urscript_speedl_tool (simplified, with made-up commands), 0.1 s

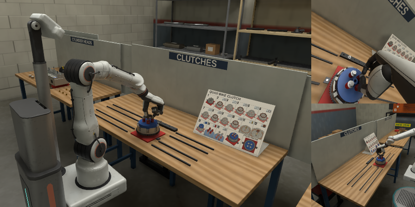R -7 639 1400, 1 100 0, 84 -1 54, 0, tips 24 52 154, 27 80 156, 9 61 99, -14 57 88, -30 56 80. Base. Camera 755, 1 36 93, 100 -2 0

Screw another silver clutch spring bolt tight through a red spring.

speedl(in_tool([-0.001, -0.002, -0.003, 0.26, 0.03, 1.19]), a=5)
rq_move(254)
set_thumb([0.000, 0.000, 0.000])
set_index([0.000, 0.000, 0.000])
set_middle([0.000, 0.001, -0.022])
set_ring([-0.005, 0.006, -0.012])
set_little([-0.003, 0.004, -0.014])
set_base([0.000, 0.000, 0.00])
